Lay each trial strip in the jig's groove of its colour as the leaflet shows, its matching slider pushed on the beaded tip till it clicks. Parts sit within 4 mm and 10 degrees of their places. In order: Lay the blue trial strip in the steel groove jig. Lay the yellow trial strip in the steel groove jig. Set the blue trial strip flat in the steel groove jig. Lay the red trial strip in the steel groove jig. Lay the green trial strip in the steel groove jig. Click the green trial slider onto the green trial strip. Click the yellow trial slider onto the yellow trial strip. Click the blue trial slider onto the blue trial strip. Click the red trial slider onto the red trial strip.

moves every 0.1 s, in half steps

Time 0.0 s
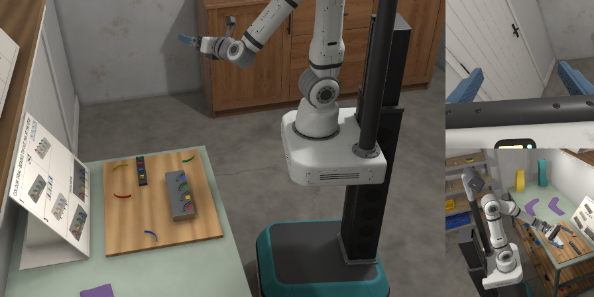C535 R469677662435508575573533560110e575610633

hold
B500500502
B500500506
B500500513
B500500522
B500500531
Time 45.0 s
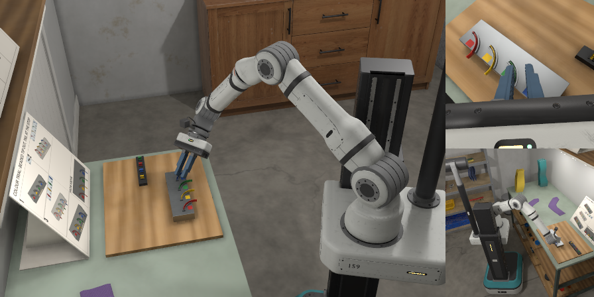C535 R455758580457566439419501559016e530656567

R446488582498540501500
R431498595499550503500
R423504597499554504500
R421510596499554504500
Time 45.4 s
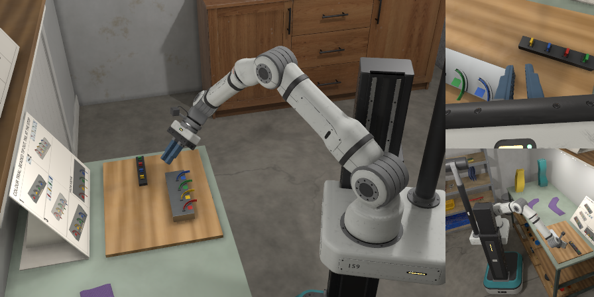C535 R441758599437565457445501583016e529661571

R418514594499554503500
R418518588499554504500
R429520568501544504500
R447520546501532502500
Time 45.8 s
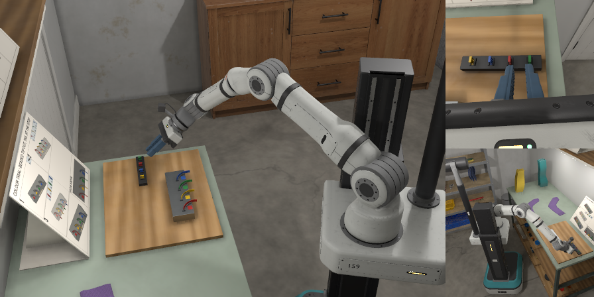C535 R425762616426564480475501597016e525671573

R470512524501518502500
hold
R498500501
hold
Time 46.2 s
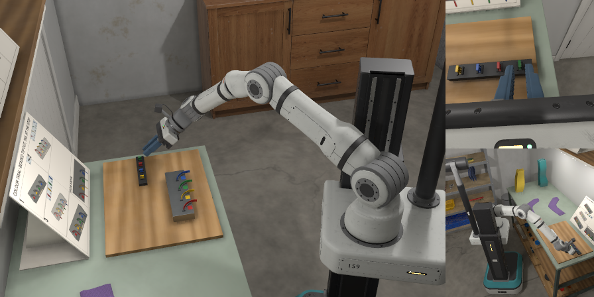C535 R423763618424563484481501598016e523674573

hold
R489510497
R479518494
R475518493
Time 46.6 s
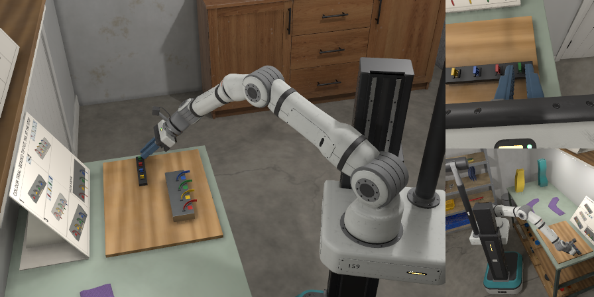C535 R420766618424563484480501598016e522677573

R477508494
R484504496
R489504497
hold
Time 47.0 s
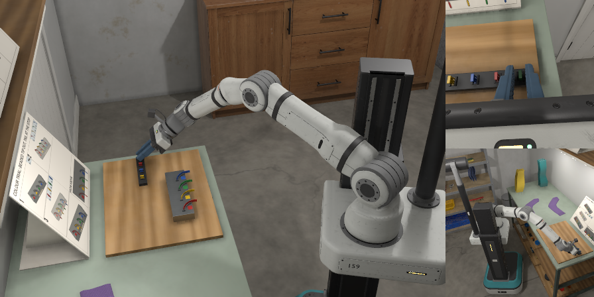C535 R417767617424563484480501598016e520680573

hold
R500500500500500500484
hold
hold
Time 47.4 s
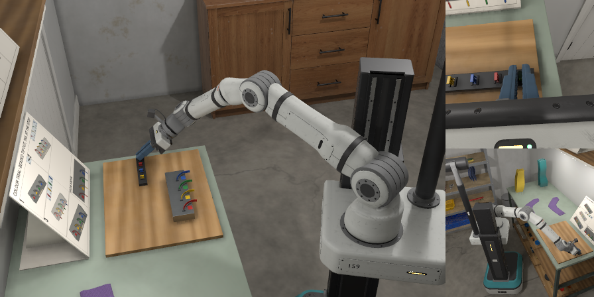C535 R417767617424563484480501598004e520680573

hold
hold
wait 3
R500488500
R503478497
